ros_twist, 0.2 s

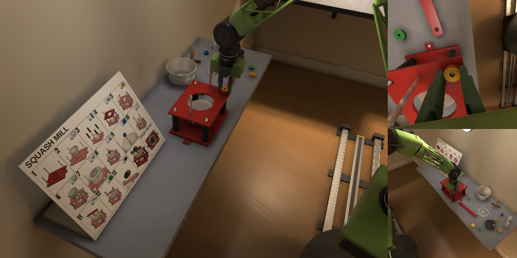R 753 69 118, 0 0 -100, -95 -31 0, 25. Base. Camera 247 839 855, 45 -53 -72, -76 -66 1

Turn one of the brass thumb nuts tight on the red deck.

twist: {linear: {x: 0.000, y: 0.000, z: 0.000}, angular: {x: 0.00, y: 0.00, z: -1.52}}
gripper: {position: 0.000}
cmd_vel: {linear: {x: 0.000, y: 0.000}, angular: {z: 0.00}}
